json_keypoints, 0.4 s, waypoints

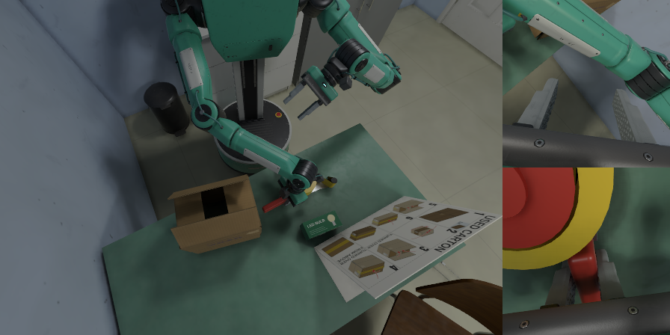R 708 48 798, 8 -20 -98, 94 35 0, 22. L 500 88 1083, 31 -77 -55, -51 -63 59, 60. Base. Camera 944 -89 1658, -41 3 -91, 13 99 -3
{"right": {"points": [698.3, 71.8, 914.9, 688.3, 40.5, 797.6, 727.4, 55.1, 797.8]}, "left": {"points": [462.8, 180.9, 1149.5, 479.5, 63.1, 1106.6, 520.5, 113.2, 1059.6]}, "base": [0.0, 0.0, 0.000]}

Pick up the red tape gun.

{"right": {"points": [698.2, 71.8, 924.2, 698.3, 44.3, 806.9, 717.1, 51.3, 807.0]}, "left": {"points": [464.7, 188.3, 1143.3, 481.4, 71.1, 1098.7, 523.9, 121.7, 1053.5]}, "base": [0.0, 0.1, 0.000]}
